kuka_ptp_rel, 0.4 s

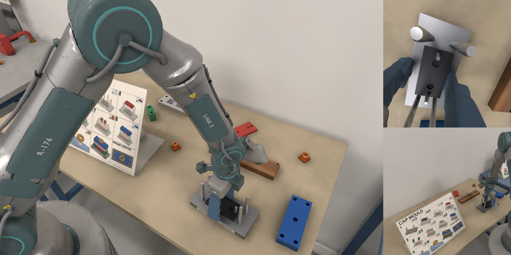R joints 16 39 119 9 17 54, 502 -127 33, 10 2 -100, 98 19 10, 65. Torso joints 246. Base. Camera 154 -426 758, 45 57 -69, 75 -66 -6

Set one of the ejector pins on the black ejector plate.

PTP_REL {A1 -0.02, A2 -5.19, A3 0.18, A4 -1.96, A5 4.94, A6 2.11}
